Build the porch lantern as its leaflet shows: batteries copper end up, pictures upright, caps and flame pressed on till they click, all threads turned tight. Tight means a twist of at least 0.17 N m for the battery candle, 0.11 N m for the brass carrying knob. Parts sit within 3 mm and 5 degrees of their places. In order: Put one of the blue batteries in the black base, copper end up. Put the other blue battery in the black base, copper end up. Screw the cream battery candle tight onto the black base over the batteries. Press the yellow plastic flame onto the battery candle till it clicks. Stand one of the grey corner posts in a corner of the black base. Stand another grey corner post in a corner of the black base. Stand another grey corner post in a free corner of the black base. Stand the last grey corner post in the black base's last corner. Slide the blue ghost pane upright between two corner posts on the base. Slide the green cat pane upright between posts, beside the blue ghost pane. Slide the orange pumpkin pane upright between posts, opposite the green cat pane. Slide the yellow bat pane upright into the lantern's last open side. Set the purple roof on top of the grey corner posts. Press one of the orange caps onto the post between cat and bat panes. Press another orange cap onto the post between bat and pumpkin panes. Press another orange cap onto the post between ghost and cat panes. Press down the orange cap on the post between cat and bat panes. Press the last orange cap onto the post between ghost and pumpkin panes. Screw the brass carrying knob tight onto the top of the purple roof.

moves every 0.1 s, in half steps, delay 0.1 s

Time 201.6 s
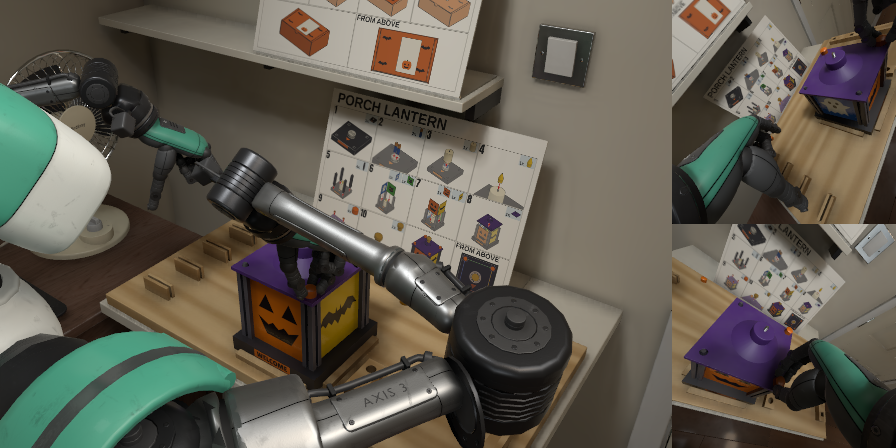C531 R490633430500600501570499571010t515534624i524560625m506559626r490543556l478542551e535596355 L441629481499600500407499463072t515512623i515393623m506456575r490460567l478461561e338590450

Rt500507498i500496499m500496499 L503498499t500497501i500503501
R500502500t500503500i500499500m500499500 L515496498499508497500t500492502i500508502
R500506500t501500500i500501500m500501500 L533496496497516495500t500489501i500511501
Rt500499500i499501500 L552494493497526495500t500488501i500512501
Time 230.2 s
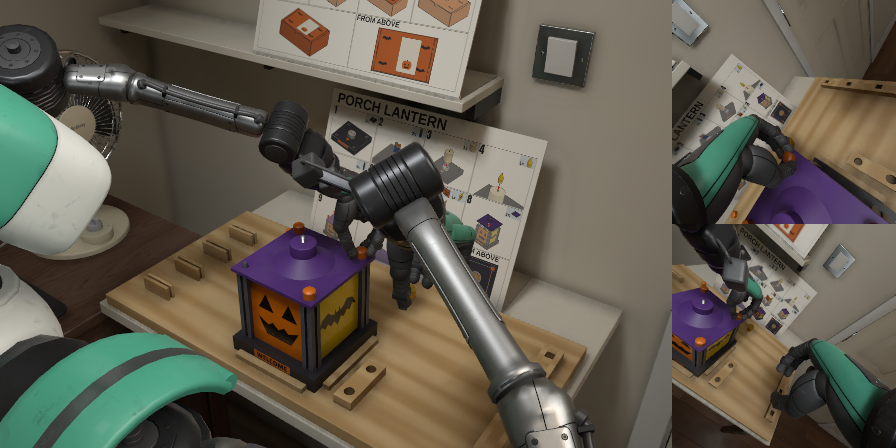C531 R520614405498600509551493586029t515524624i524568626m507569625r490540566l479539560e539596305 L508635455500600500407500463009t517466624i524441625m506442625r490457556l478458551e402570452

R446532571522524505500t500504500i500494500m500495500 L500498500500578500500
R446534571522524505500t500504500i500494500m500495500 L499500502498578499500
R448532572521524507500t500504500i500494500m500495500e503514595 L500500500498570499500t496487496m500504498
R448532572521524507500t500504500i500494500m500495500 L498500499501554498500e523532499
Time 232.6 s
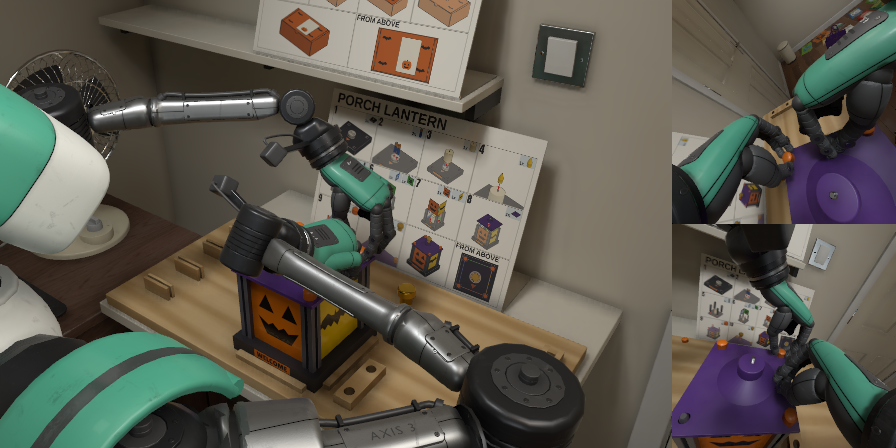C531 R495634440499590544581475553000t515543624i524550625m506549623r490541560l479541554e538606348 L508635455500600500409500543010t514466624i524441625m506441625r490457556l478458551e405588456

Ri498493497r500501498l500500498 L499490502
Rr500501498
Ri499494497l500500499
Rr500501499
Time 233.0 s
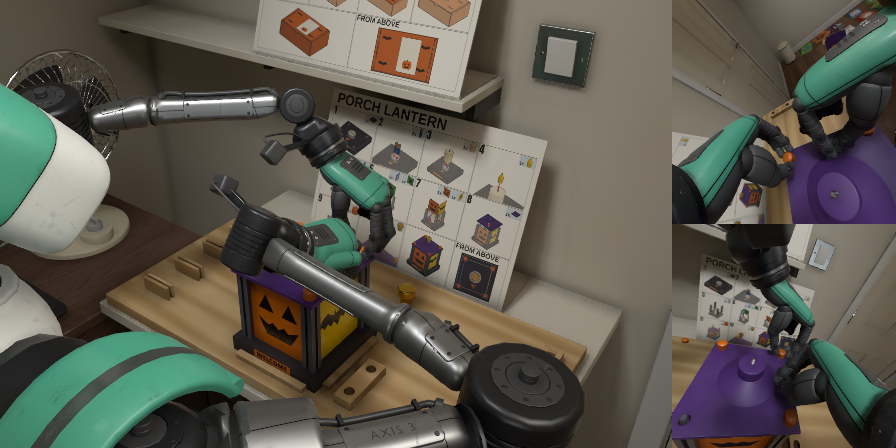C531 R495634441499590544581475553000t515543623i523549625m506549623r490542557l478541551e538606348 L508634455500600500410500543010t514466624i524441625m506440626r490457556l478458551e405588456

hold
Rt501508497i499496498m500497499r500501499l500501499 Lt500491497i499505498m500506497
R499518497t501502500i499499500m501500501 L500496500t500497499i500502499m500502499
R499520497t501501500m500500501r500499501l501499501 L500498500t500501500i500499500m500499500
R501520498r500498503l501498503 L500500500t500501500m500499500
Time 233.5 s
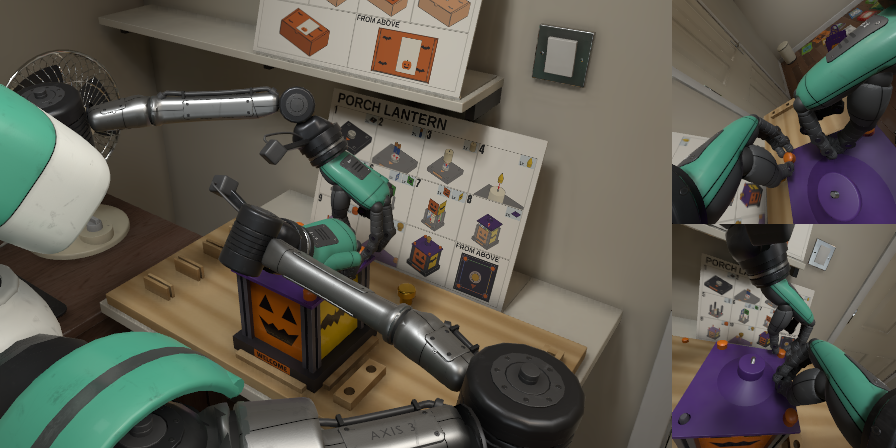C531 R495634440499590544581475553000t515542624i524551626m506549623r490544555l478542550e538606348 L508634455500600500409501543011t514466624i524440625m507440626r490457556l478458551e404588456

R500522500t501506497i499495498m499497500r500498504 L500504500t500502500i500498500m500498500
R500524500t501512496i498493497m500494499r500500501 L502508501499500502500t500503500i500497500m500498500
Rt501513495i498493497r500501499l500501499 L502510501t500504500i500496500m500497500
R501526498r500501498 Li500498500
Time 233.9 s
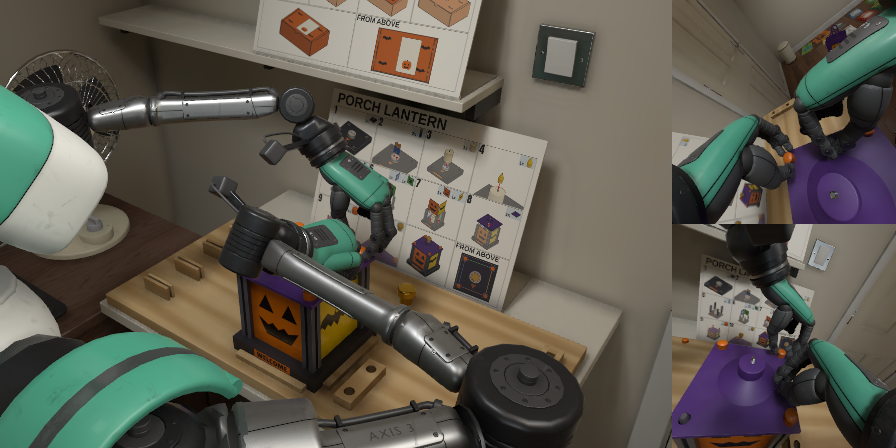C531 R495634441500590544581474553000t515543623i524550625m506549623r490541559l478540553e538607348 L508634455500600500409500542015t513468624i524438625m507437626r490457556l478458551e405588456

Rm499495499r500501498 L499504502t501501500r500502504l500502504
Rl500501499 Lm500500499r500501504l500501503
R500524500 L501504503t501500500r500502507l501502506
Lt501500500r500500504l501500503
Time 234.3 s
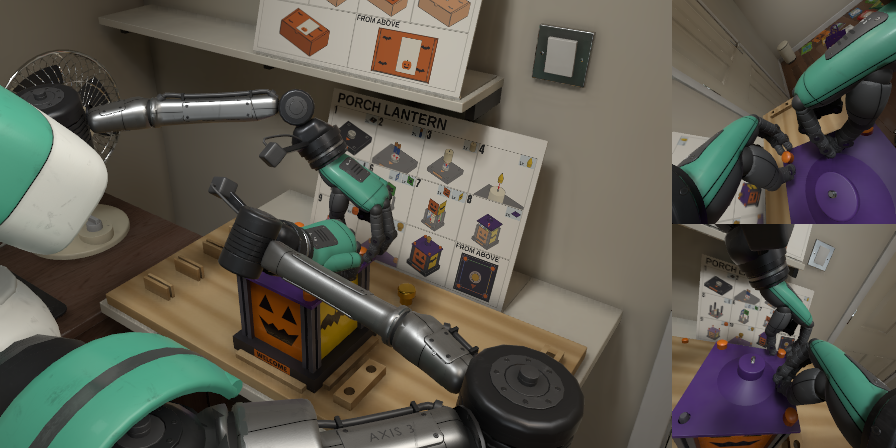C531 R495634440500590544581474553000t515543623i524550625m506549623r490543557l478542552e538607348 L508635455500600500409500542020t514471624i524436625m507435626r490459559l478459553e405589456

Lr500500504l500500503
Lr500500502l500500502
Lr500500502
hold
L503502503r500501501
Ll501501501
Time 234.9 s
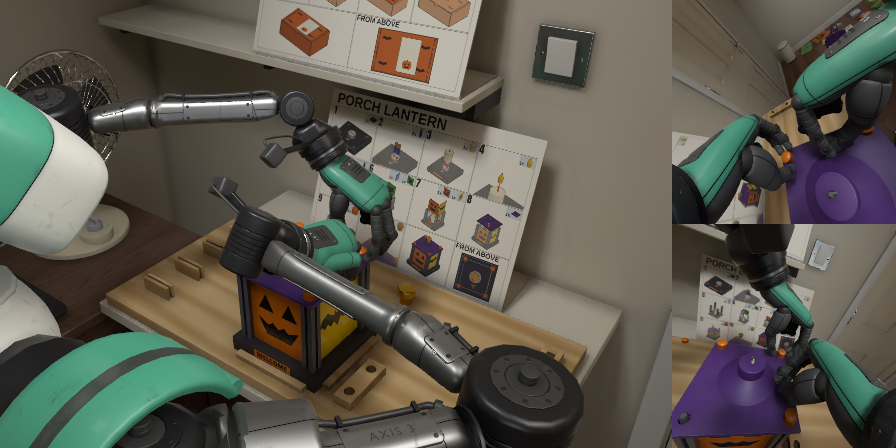C531 R495634440500590544581474553000t515544623i524550625m506549623r490543556l478542551e538607348 L508635455500600500409500542019t515471624i524436625m507436625r490459565l478460558e405589456

hold
hold
Rt501508497i499495498m500496500r499501498l500500499 Lt500495500i500505500m500504500r500500501
Rt500501500i500498500m500499502r500500499
Rt500503499i499497499m500498501r500499502l501499501 Li500505500m500505500
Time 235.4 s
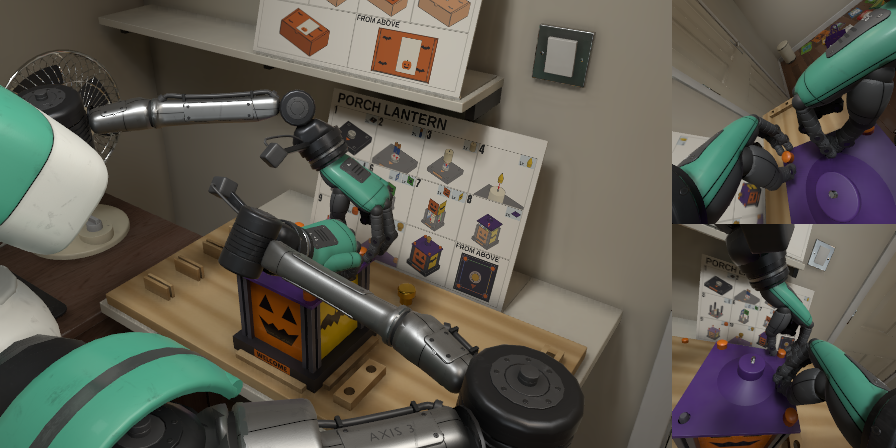C531 R495634440500590544581474553000t515543623i524550625m506549623r490543555l478542551e538607348 L508635455500600500409500542016t515469624i524438626m507438625r490460566l479461559e405589456

Rt501509497i498494498m499496500l501499502 Lt500495500i500501500m499500500
Rt501512496i497493497m499494499r500500501 Lt500495499i499503499m500502499
Rt501512495i498493497l501500500 Lt501486495i498508497m499506497r500500497l500499498
Rr500501499l500500499 L501500503t502478491i497512495m499511495l501500497
Rr500500499 L501496503t503477490i498513495m499512495r500500497l501500497
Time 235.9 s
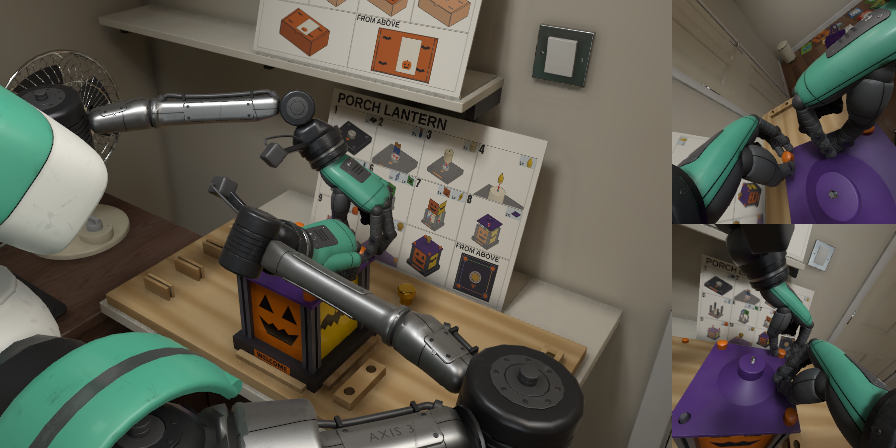C531 R495634440500590544581474553000t515544624i523550626m506549623r490543557l478541552e538607348 L508635455500600500409500543011t515466625i524440626m506439625r490460566l479461559e405589456

L501494503t502480492i498512496m500510496r500500497l501499498
Rt501511496 L504492501t502479492i498512496m500511495r500500497l501500498
Rl500501500 L504490501t501478491i497512495m500513494r500500497l500500498
Rr500501499 L502488501m500512494r500500497l500500498
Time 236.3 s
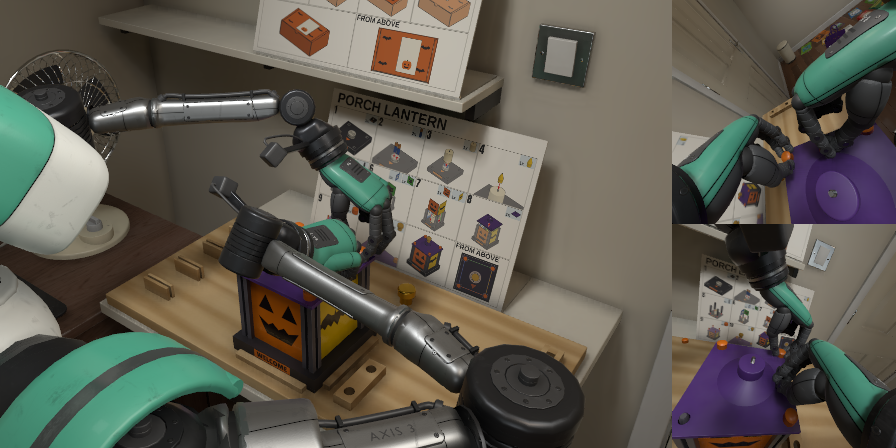C531 R495634440500590544581474553000t515544623i524550625m506549623r490543556l478541551e538607348 L508635455500600500410500543008t516464624i524441625m506440625r490460562l479460555e405589456

Rt500503499i499497499m500498501r499501498l500501498 L501486503l500500498
Rt500500499i499499500m500500502r499500500l501500500 L501486503r500499497l500499498
Rm500501502r500499502l501499502
Rt500506498i498496498m499498501r500499504l501498503
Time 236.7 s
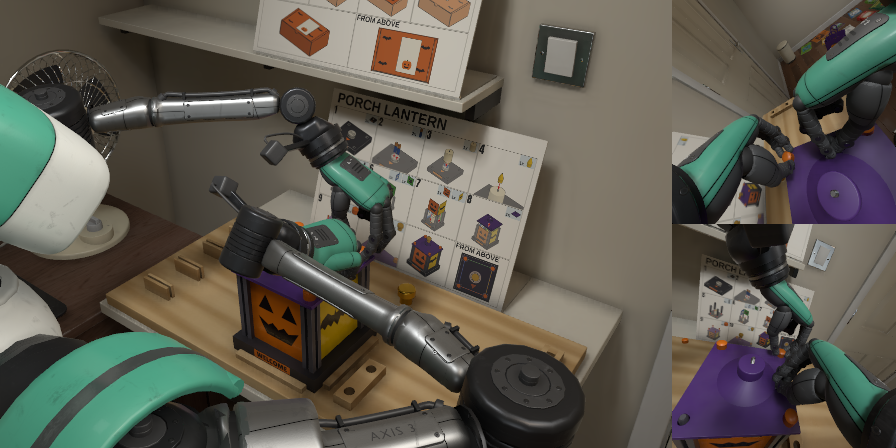C531 R495634440499590544581474553000t516543624i524550626m506548623r490543555l478542550e538607348 L508635455500600500410500543009t516464624i524441625m506440625r490460559l479460553e405589456

Rt501513496i498493497m500496500r500499502l501499502 Lr500499499l500499499
Ri498493497r500500499l501500500
Rm500496499r500501498l500501499 Lt501483494i498510497m499509496
Rr500501498l500501498 L502494501t500494498i499503499m500503499
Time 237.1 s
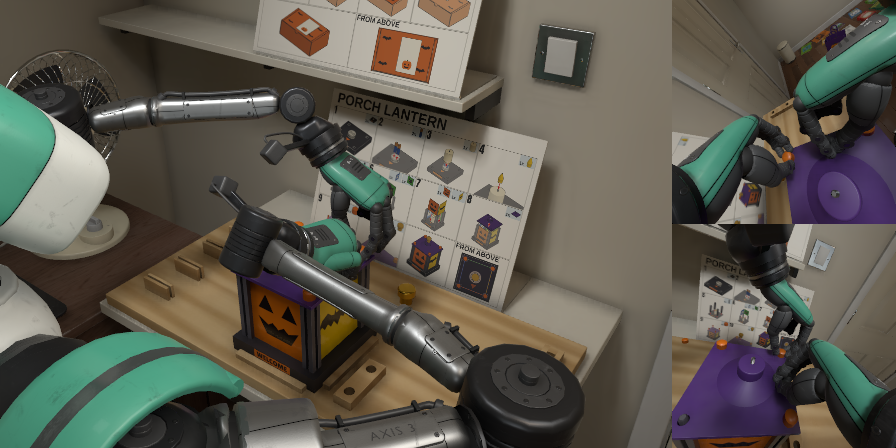C531 R495634440499590544581474553000t516543623i524550625m506548622r490542558l479541553e538607348 L508634455500600500409500543009t516465624i524441625m506440625r490459557l478459551e405588456

R498522499 L502498501t500501500i500499500m500499500r500501500l500501501
R498514499 L502502501t500501500i500499500
R498506499 L500508500t500502500i500498500m500498500
R500500500r500500499 Lt500502500i500497500m500497500
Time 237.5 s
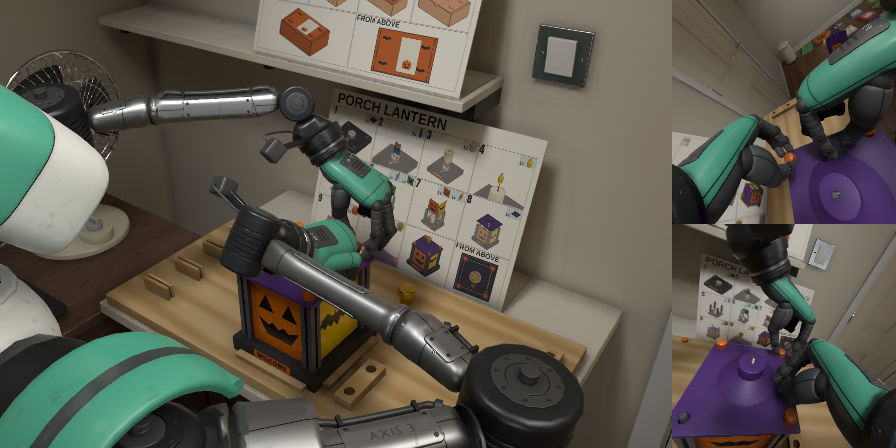C531 R495634440499590544581475553000t516544623i524551626m506549623r490543556l478542551e538606348 L508634455500600500409501542012t516466624i524439625m506439625r490459557l478459552e405588456

R500490500 L499506502t500503500i500496500m500495500
R500470500 L500498500t500503500m500498500
R501450496500498500500m499495498 L501490498i500499500r500500502l501500502
R515436478494492498500 L499488497r500500504l501502503
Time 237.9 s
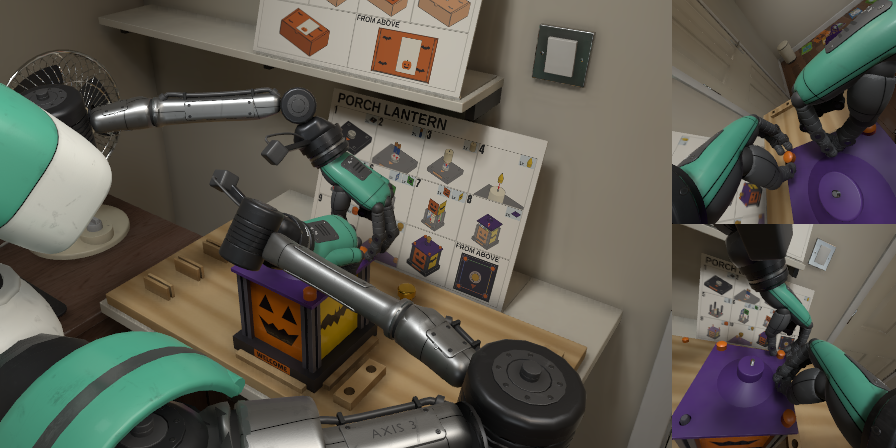C531 R495631440499590543581476554000t516544623i524551626m506549623r490543556l478542551e538605348 L508634455500600499409500542019t516469624i524435626m506435625r490460557l478460552e405589456

R531432455489486496500 L498492499r500501504l501501505
R548444435483480495500t500503499i499496499m500499500r500501498l500501499 Lt499501500r500500505
R556462423479474493500t500501500i499498499m501500501r500500501l500500501 Lr500500504l500500503
R562470417477472495500t500500499i500498499m500501501r500499503l501499502 Lr500499503
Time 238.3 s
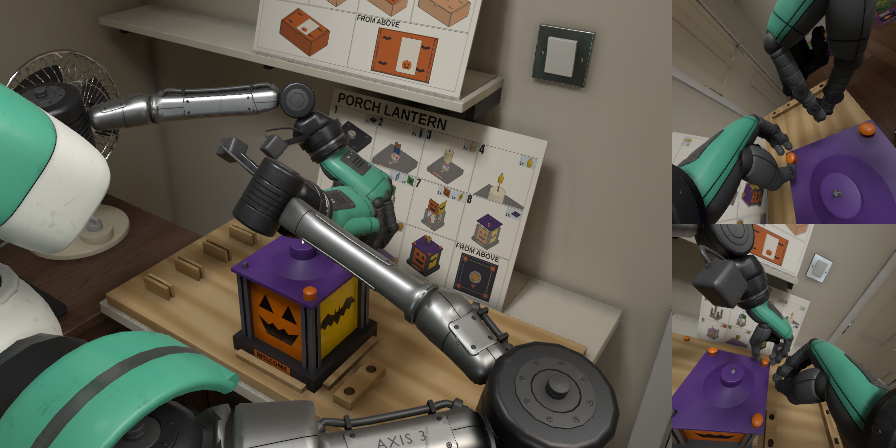C531 R501619432498593536575478563000t516543624i524551626m506548624r490543555l478542551e541599338 L508633455500600499409500542020t515471624i524435626m506436625r490460562l479461557e405588456

R560472416477472495500r500499504l501498503 Lr500500502l500500502
R559472418477472495500r500499504l501499503 Lr500500502
R559472418477472493500t500504499i500501500
R559472418477472493500t500504499
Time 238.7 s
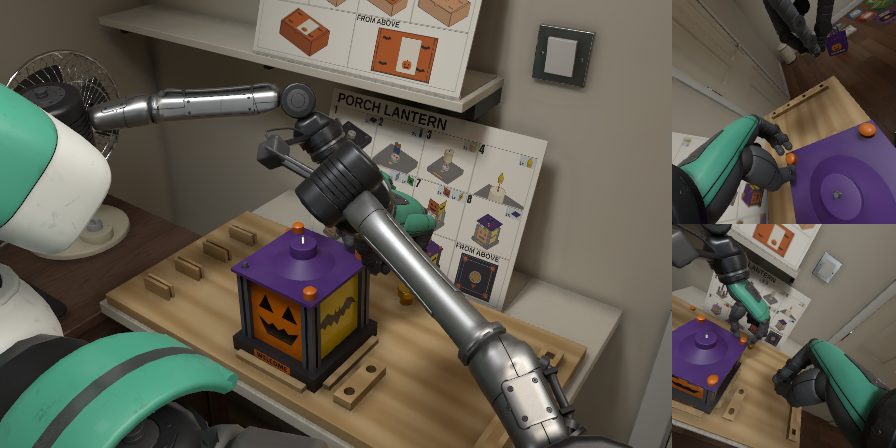C531 R514613413497598519559487579000t515540624i524548625m506548624r490542559l479540553e541596314 L508633455500600499409500542020t515471624i524435626m506436625r490460565l479461559e405588456

R556476421477472495500
R544492440480478496500t500503499
R528508463489488496500
R512510483494494498500
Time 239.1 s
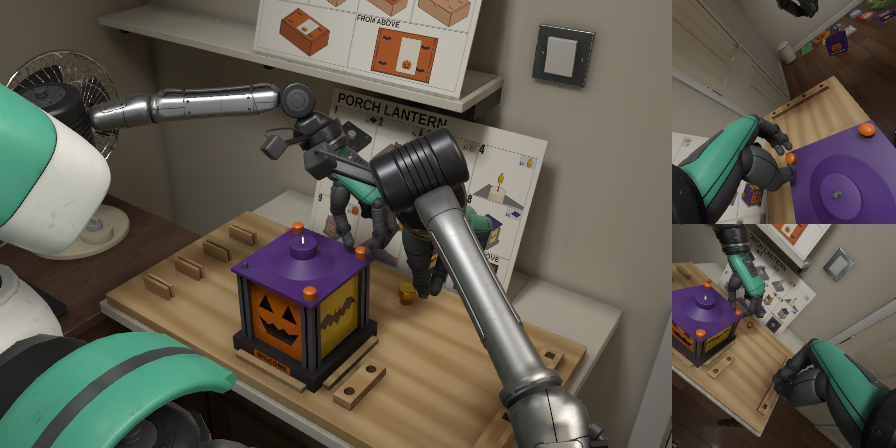C531 R525609397499600503543497590000t515541624i523548625m506549624r490542561l479540554e537596298 L508633455500600500409500542020t515471624i524435625m506436625r490460566l479461559e405588456

hold
Ri501502500
hold
R500500500
hold
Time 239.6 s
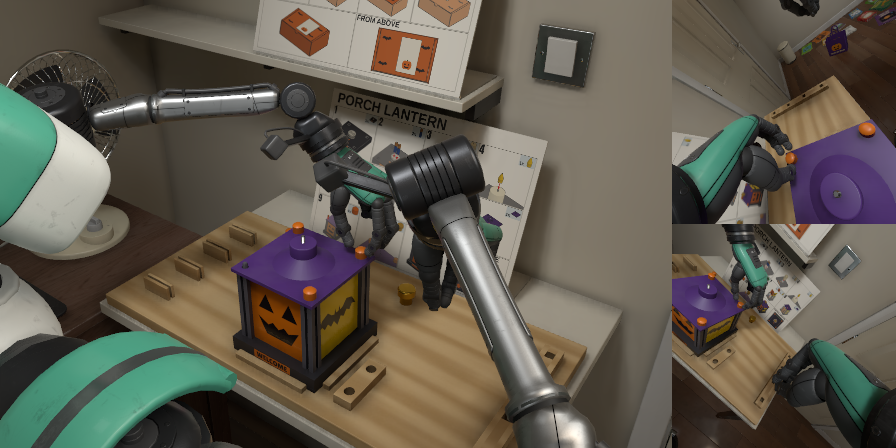C531 R527610395500600501540499592000t515541624i524548625m506549624r490542561l479540554e536596296 L508633455500600499409500542020t515471624i524435625m506436625r490460566l479461559e405588456

L498498499
Rm501500500 L499498497
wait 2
Rt499502499
hold
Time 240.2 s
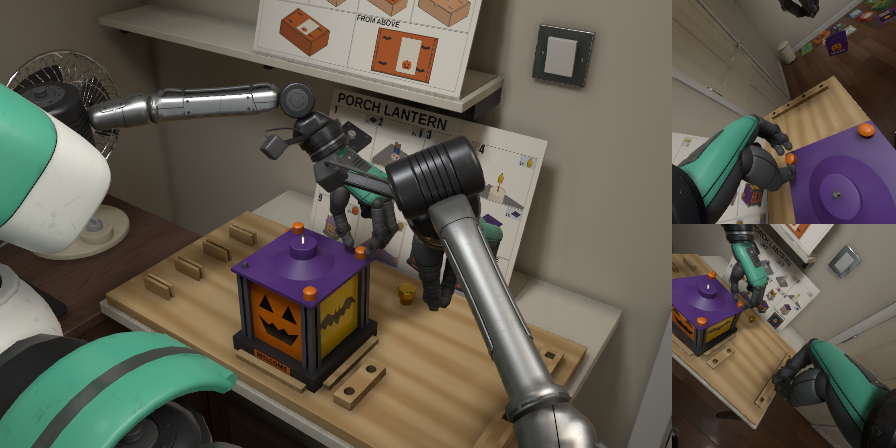C531 R527610395500600501540499591000t515540624i524548625m506549624r490542561l479540554e536596296 L508633455500600500409500542020t515471624i524435625m506436625r490460566l479461559e405588456

Lt500495500i500505500m500505500
Ri501502500
Li500506500m500505500
Lt500496500i500506500m500505500
Lt500496500i500506500m500505500
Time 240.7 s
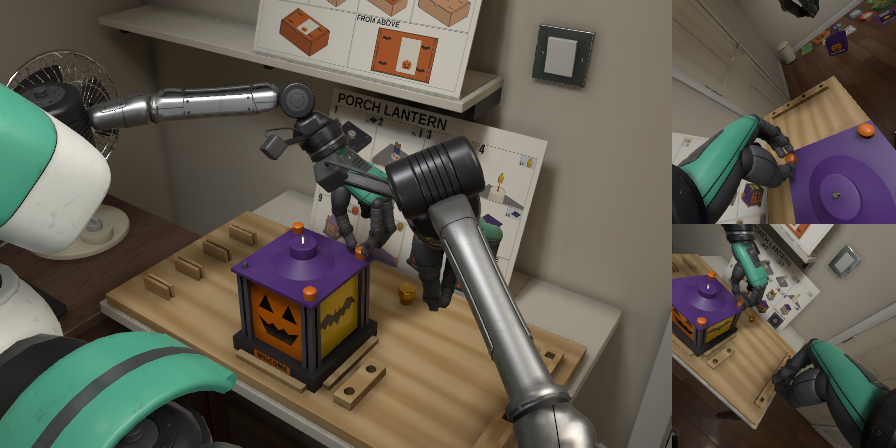C531 R527610395500600501540499591000t515540624i524548625m506548624r490542561l479540554e536596296 L508633455500600500409500542010t515466624i524441626m506441625r490460566l479461559e405588456

L500500500t500496500i500506500m500503500
L500504500t500498500i500505499m500499499
L500508500t501493498i499504498m500504498r500500499l500500499
L500514500i499502498r500500498l500500498
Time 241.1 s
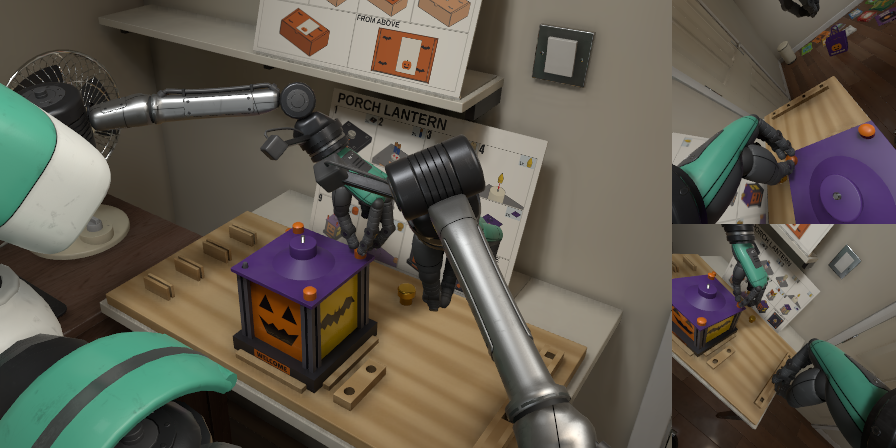C531 R527610395500600501540499591000t515540624i524548625m506548624r490542561l479540554e536596296 L508633455500600500409500542003t515464625i524448626m506443625r490460566l479461559e405588456

L498518499i499501499r500500497
Rm499500500 L498522499t500495498m500505498l501500498
L499526502r500499498
L499530502
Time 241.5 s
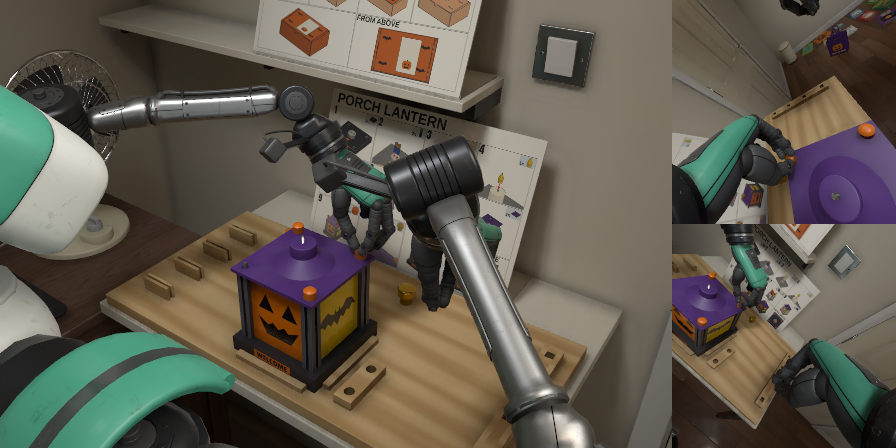C531 R526610394500600501540499591000t515540624i524548625m506548624r490542561l479540554e536596296 L508633455501600500409501542003t515463624i524447625m507443625r490460563l479461557e405589456

L499532502
L497534501
Ri500502500 Le497506501
Rm501500500
hold
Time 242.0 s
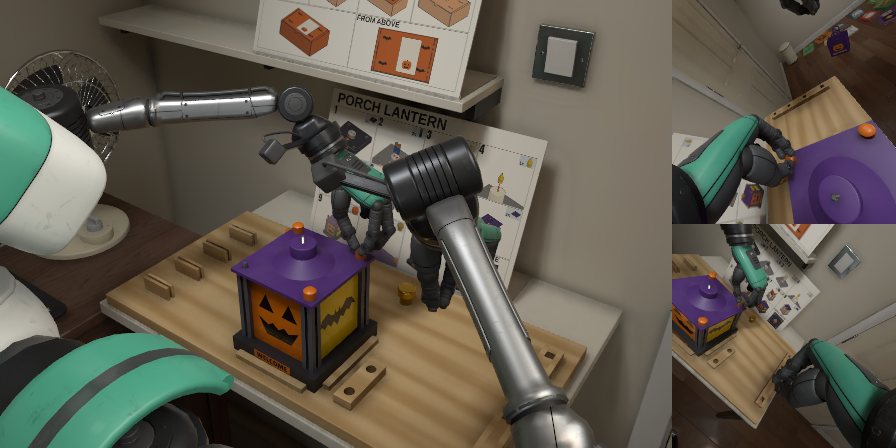C531 R526610394500600501540499591000t515540624i524548625m505548624r490542561l479540554e536596296 L508633455502600500409502542003t515464624i524447625m507443625r491459562l479461557e405589456

hold
Rt500503499 L499524502t500497500m500502500
L497514501t500499500i500501500m500501500
L499504502t500501500i500499500m500499500
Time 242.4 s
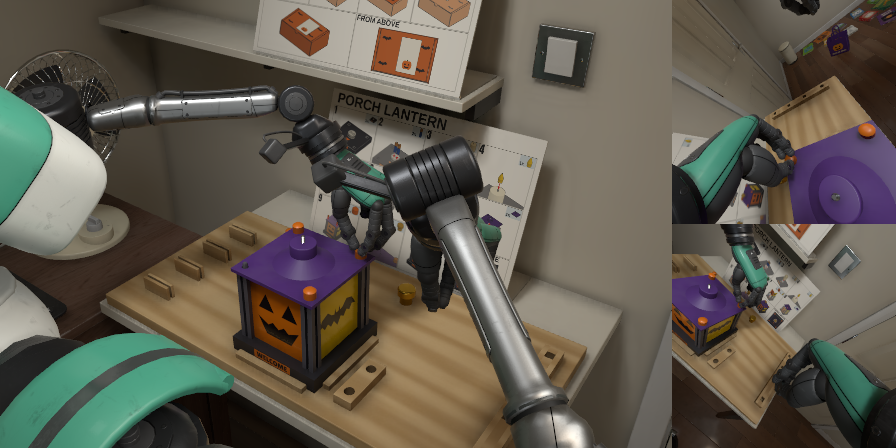C531 R526610394500600501540499591000t515540624i524548625m506549624r490542561l479540554e536596296 L508633455501600500409501542003t515464624i524447625m507443625r491459562l479461557e405588456

L499496502t500502500i500498500m500498500
L500494500t500503500i500497500m500497500
Lt500504500i500497500m500497500
Ri501502500 Lt500509500i500488500m500492500r500500501l500500501
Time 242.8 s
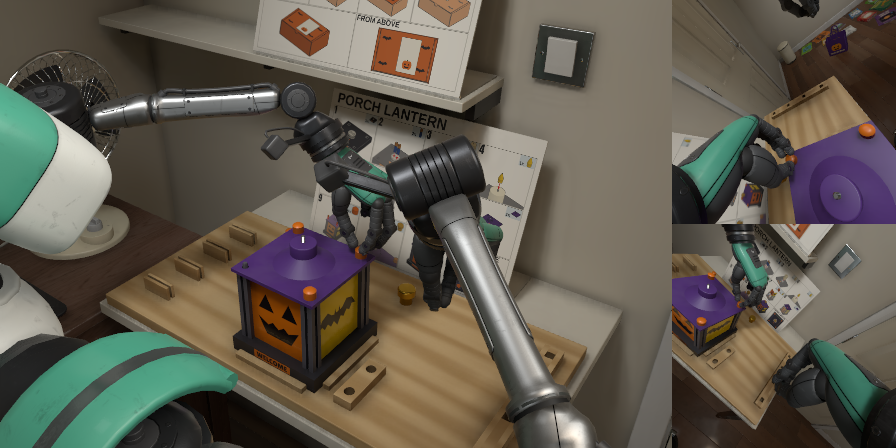C531 R527610395500600501540500591000t515540624i524548625m506549624r490542561l479540554e536596296 L508633455500600499409500542007t515465624i524445625m507441625r491459562l479461557e405588456

L498494499t500514500i500483500m500487500r500500502l500500502
L497478503500498500500t500511501
L494464511500496500500r499500502l500500502
L484478539500486500500e482480503
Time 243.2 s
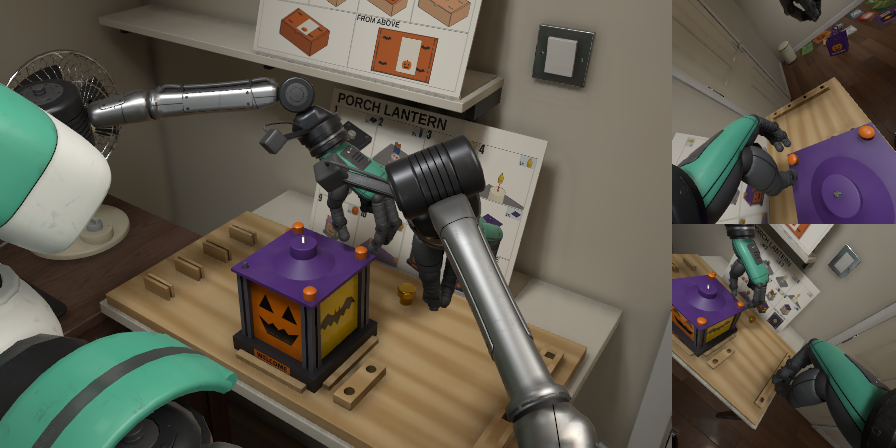C531 R527610395500600501540499591000t515540624i524548625m506549624r490542561l479540554e536596296 L508629455500600500409500542035t514479624i524428625m507428625r491459564l479461558e405587456

L470504568500474500500r500501501e465490510
L463528585500466500500
L460542586500466500500r500500501
L461548584500466500500
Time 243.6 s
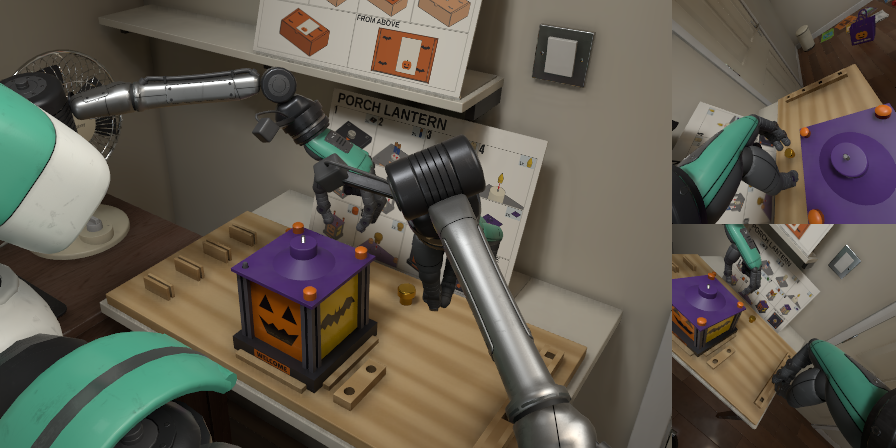C531 R527610395500600501540499591000t515540624i524548625m506549624r490542561l479540554e536596296 L501631470500600499403500523037t514480625i524427625m507427625r490460566l479461559e399585458

L463546583500466500500
L463546583502468501500e470514507
L463546585502468501500e477510505
L463546585500466500500e482514505
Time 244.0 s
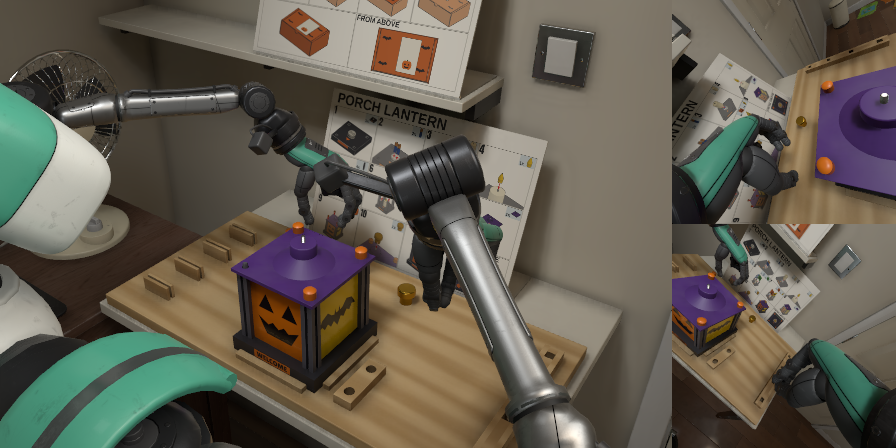C531 R527610395500600501540499591000t515540624i524548625m506549624r490542561l479540554e536596296 L493642487500600500400500499037t514480625i524427625m507427625r490460566l479461560e392589460

L463544585500466500500e487512502
L461546584502466501500
L463546583502468501500
L463548583502468501500
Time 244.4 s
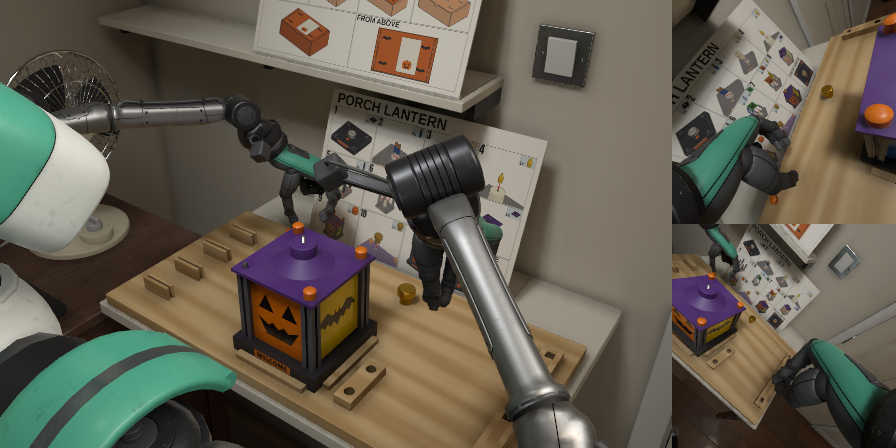C531 R527610395500600501540499591000t515540624i524548625m506549624r490542561l479540554e536596296 L485651506500600500403499474037t514480625i524427625m507427625r490460566l479461560e389592461

L463546585500466500500
L463546585501466498500
L465546579503468499500
L474544557502478501500
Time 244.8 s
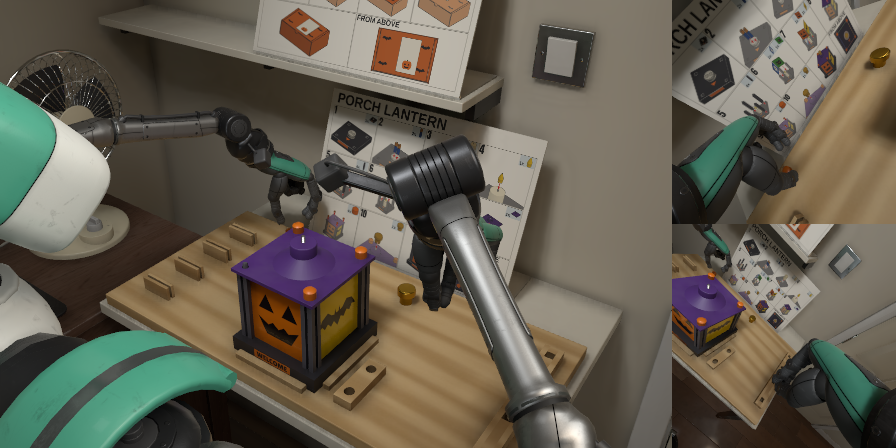C531 R527610395500600501540499591000t515540624i524548625m506549624r490542561l479540554e536596296 L477661524500600499412500452037t514480625i524427625m507427625r490460566l479461560e391598461

Rt500502499 L486536531502488501500
L496522513502494501500
hold
hold
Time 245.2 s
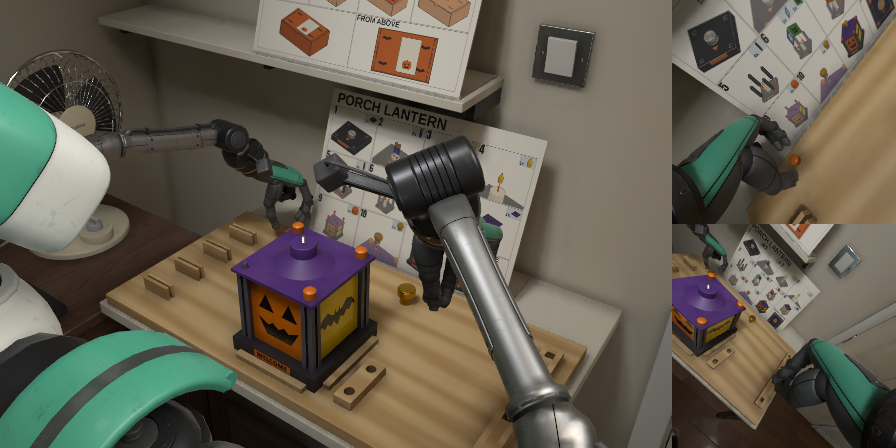C531 R527610395500600501540499591000t515540623i524548625m506548624r490542561l479540554e536596296 L474668530500600500417500444037t514480625i524427625m507427625r490460566l479461560e394603460

hold
L500508500t501493500i500504501m500506500
L502516501t501487500i500510501m500511500
L503518499t500487500i500511500m500512500
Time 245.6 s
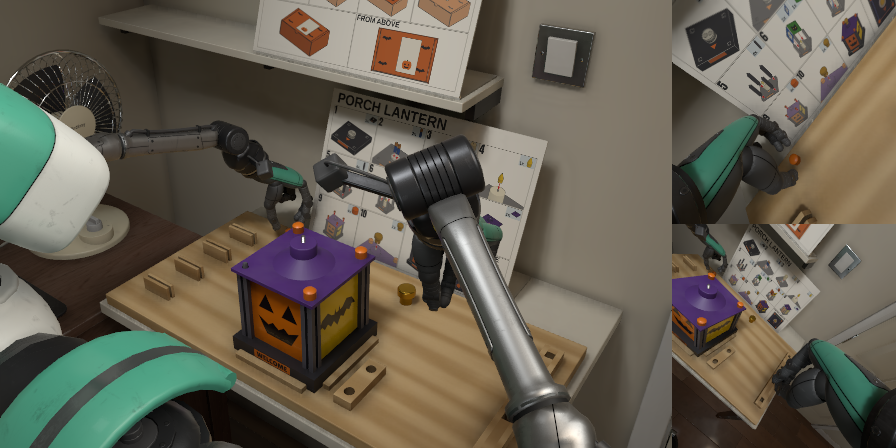C531 R527610395500600501540499591000t515540623i524548625m506548624r490542561l479540554e536596296 L474669530500600500417500444031t515476625i524429626m507430625r490460566l479461560e395604460

L503516499t500496500i500505500m500503500
L500518500t500494498i499504499m500503499r500500499l500500499e507502498
L498516499t500498500i500503500m500503500r500501500l501500500
Lt500499500i500501500m500501500r500501500l501500500
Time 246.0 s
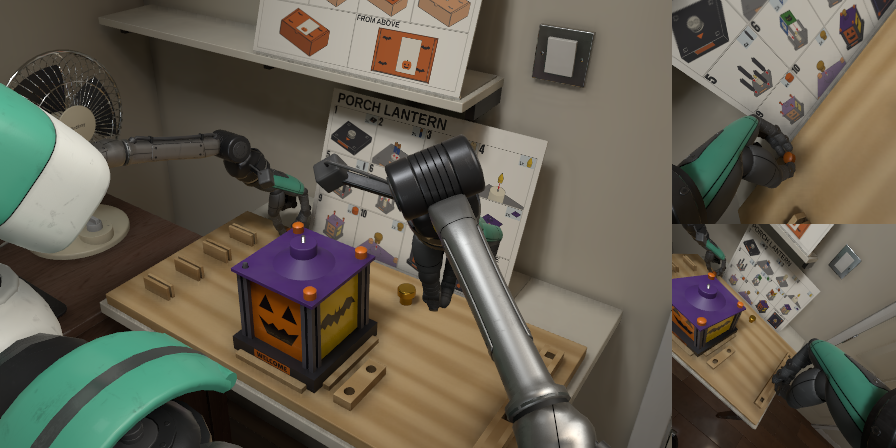C531 R527610395500600501540499591000t515540623i524548625m506548624r490542561l479540554e536596296 L475673530500600500417500444013t515466624i523438625m507438625r490460566l479461559e396605460

Lt500495498i500502499m499502499r500500499l500500499
L500504500t501490496i499504498m499504498r500500497l500500497
Lt501489496i499505498
Lt501491498r500500497l501500497
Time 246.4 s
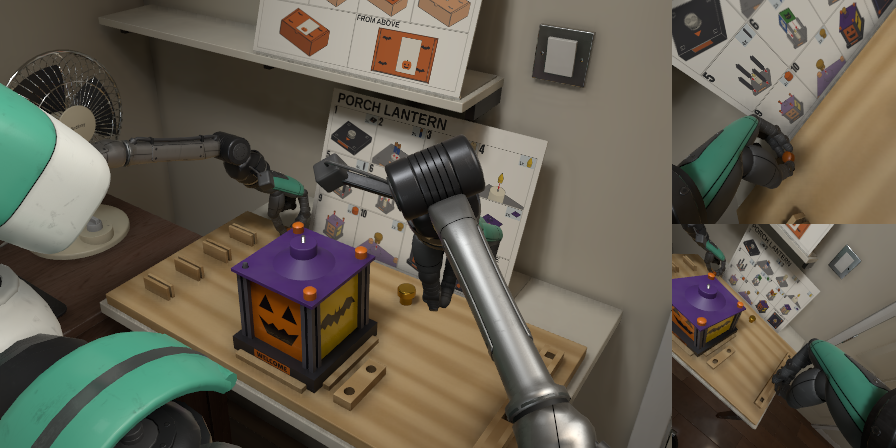C531 R527610395500600501540499591000t515540623i524548625m506548624r490542561l479540554e536596296 L475673530500600500417500444011t515465623i524439625m506439625r490460564l479461557e396605460

Rt500503499 L498496499t501491498r500500497
L499478496l501499498
L499456489r500500497l500500498
L498432468
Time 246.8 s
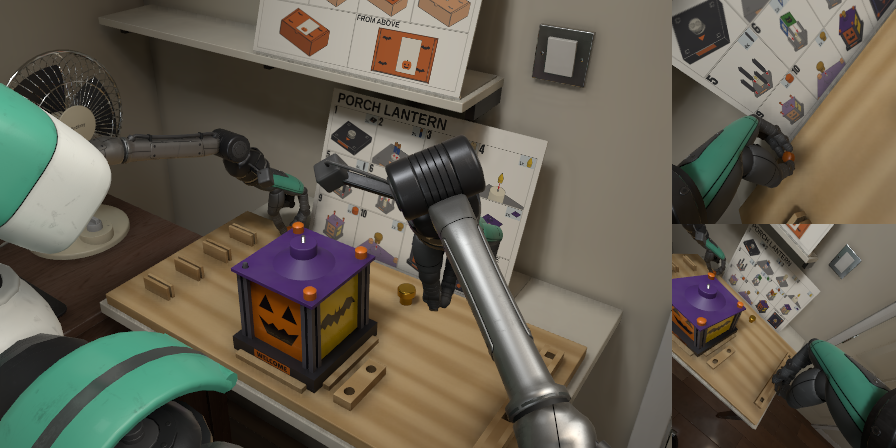C531 R527610395500600501540500591000t515540623i524548625m506548624r490542561l479540554e536596296 L475671529500600500417500444010t515465624i524439625m506439625r490460561l479460555e395604460

L493424443r500499497l500500498
L491430422
L489444408e438432497
L489452402r500499499l500499499e444440493
